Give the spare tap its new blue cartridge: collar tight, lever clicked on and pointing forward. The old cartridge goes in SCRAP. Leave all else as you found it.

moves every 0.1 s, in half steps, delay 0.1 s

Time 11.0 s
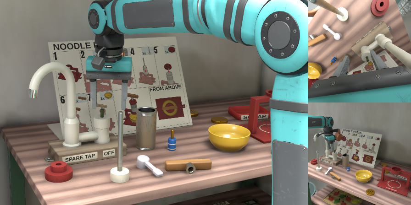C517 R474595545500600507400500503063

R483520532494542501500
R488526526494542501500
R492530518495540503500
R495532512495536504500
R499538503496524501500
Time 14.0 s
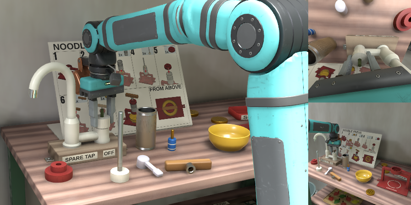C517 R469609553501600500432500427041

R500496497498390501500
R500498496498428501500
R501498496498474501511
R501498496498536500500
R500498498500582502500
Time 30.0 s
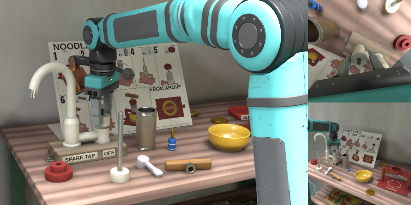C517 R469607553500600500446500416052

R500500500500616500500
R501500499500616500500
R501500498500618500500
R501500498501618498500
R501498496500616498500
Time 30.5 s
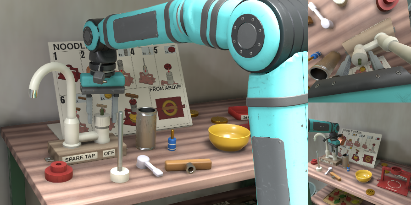C517 R469608553500600500400500497052

R500498498500608500500
R500498498500574500500
R501498497500526500460
R501498497500464500460
R501496497500416500460
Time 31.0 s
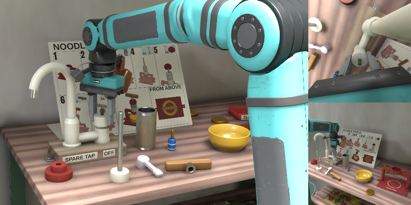C517 R469608553500600500410500544041

R501496497500390500490
R501496498500382500490
R502496498500382500490
R500496498500384500500
R501496498499384502500
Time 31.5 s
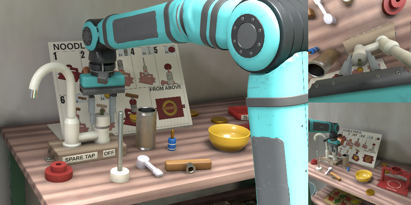C517 R469608553500600500410500457041

R501496498499384502500
R500496497500384500500
R500496497500390500500
R498496496498426501500
R499498496500474500511
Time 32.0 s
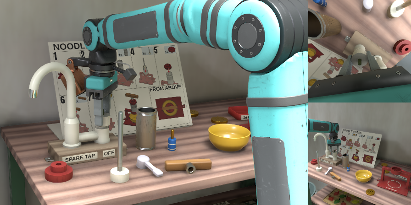C517 R469608553500600500480500402041

R499498496500536500500
R500498498500582500500
R502498500500610500500
R502498499500616500500
R501496497500616500500
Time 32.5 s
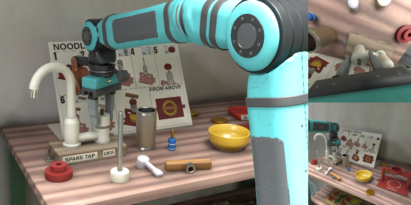C517 R469608553501600500438500422052

R500496497501616501500
R501498498502618501500
R501498498500618500500
R500498498500616500500
R500498498500608500500
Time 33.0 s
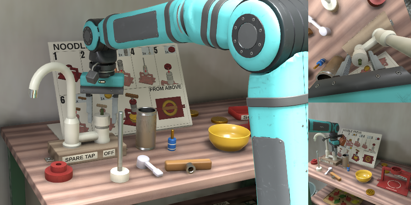C517 R469608553500600500401500516052

R502496498500574500500
R501496497500526500460
R500498500500464500460
R499498498500416500460
R501498497500390500490
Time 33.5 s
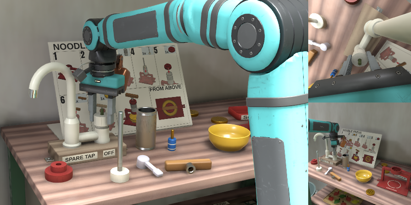C517 R469608553500600500405500532042

R501498498500382500490
R502498498500382500490
R500498498500384500500
R501496498500384500500
R501496498500384500500
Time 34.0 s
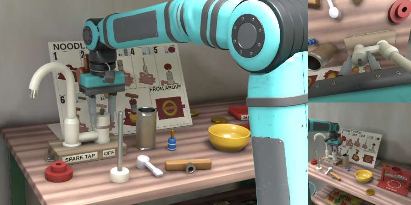C517 R469608553500600499419500441042

R500494497500384500500
R500494497500390500500
R499494498501426502500
R499494496500466500500
hold
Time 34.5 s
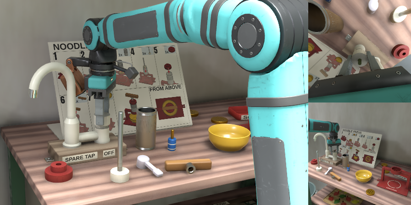C517 R469608553501600500487500401042

hold
hold
R500494496500544500511
R500494496500588500500
R500496498500614500500
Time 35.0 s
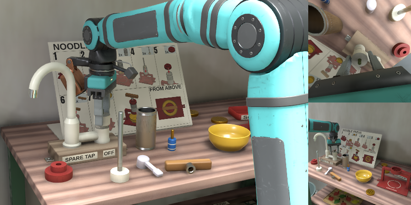C517 R469607553500600500472500404053

R499500498500616500500
R502500499500616500500
R501498499501616499500
R501498498501618498500
R499498497502618501500
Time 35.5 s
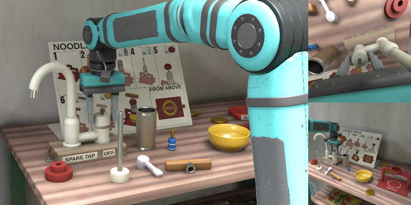C517 R469607553500600499405500468053

R500500498502616500500
R502498498500608500500
R500498498500574500500
R499498498500526500460
R501498497500464500460
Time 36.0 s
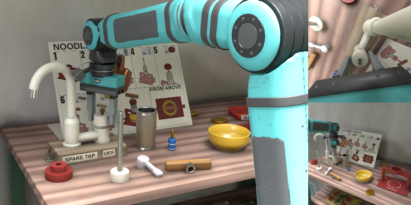C517 R469608553500600500411500546053

R502498499500416500460
R502498499500390500490
R501498498500384500490
R502498498500384500490
R500498498500382500500
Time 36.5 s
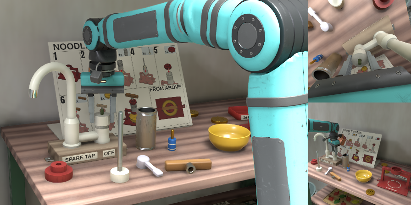C517 R469608553500600500406500467042

R501498498500382500500
R501498498500384500500
R500498497500384500500
R499498498500390500500
R499498498500426500500
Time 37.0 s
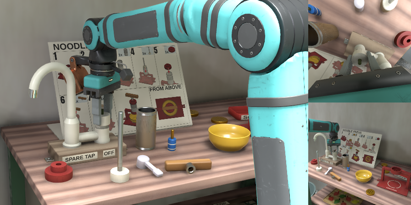C517 R469607553500600500465500406042

R499498496500474500511
R499498496500536500500
R500498498500582500500
R502496498500610500500
R501496497500616500500
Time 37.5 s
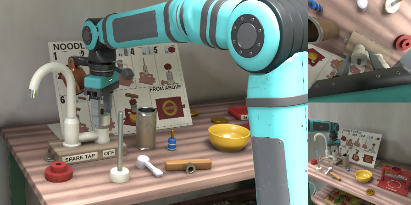C517 R469608553500600500455500411053

R501496497500616500500
R501498499500616500500
R500498500501618498500
R501498498503618499500
R500498498502616500500
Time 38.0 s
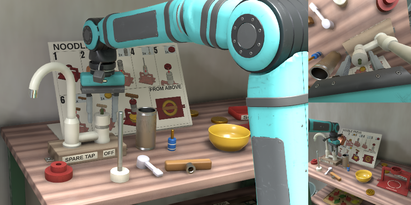C517 R469607553500600499401500488053

R502498498500608500500
R500498498500574500500
R499498498500526500460
R501496497500464500460
R502496499500416500460
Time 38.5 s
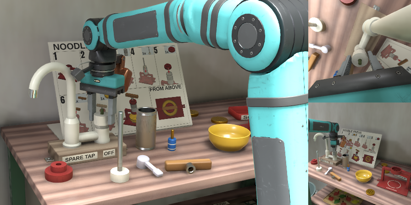C517 R469608553500600500408500539042

R502496499500390500490
R501496498500384500490
R502496498500384500490
R500496498500384500500
R501496498500384500500
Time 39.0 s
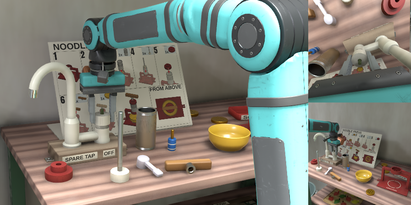C517 R469607553500600500409500458041

R501494498500382500500
R500492497500382500500
R499492498500390500500
R499492498500426500500
hold
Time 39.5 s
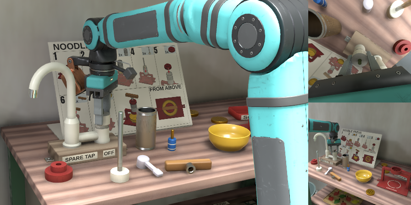C517 R469607553500600500480500402041

hold
hold
R500492496500538500511
R500494496500574500500
R500496498500596500500
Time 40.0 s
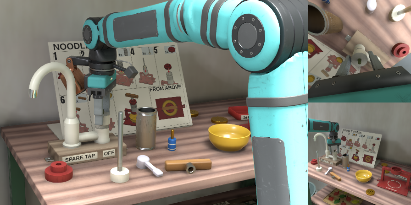C517 R469607553500600500474500403052

R499500498500598500500
R501500497500600500500
R500500497500600500500
R501500499500600500500
R501500498501592498500
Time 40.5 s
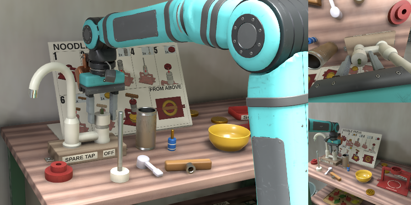C517 R469607553500600499412500453052

R501498498503562499500
R500498498502522500460
R500496498500470500460
R500498498500428500460
R500498498500406500490
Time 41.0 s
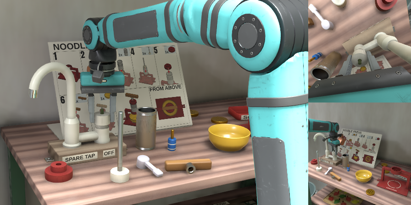C517 R469607553500600500403500474042

R501496498500400500490
R501496498500400500490
R498494499500400500500
R499494499500402500500
R499494498498408501500
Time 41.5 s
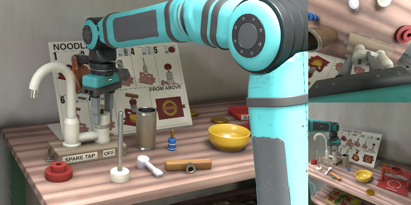C517 R469607553501600500454500411042

R499494498498438501500
hold
R500496498500494500500
hold
hold
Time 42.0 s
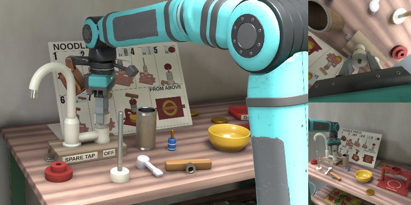C517 R469607553501600499488499401042

R500490498
R500482498
R500474498
R500468496
R500458498
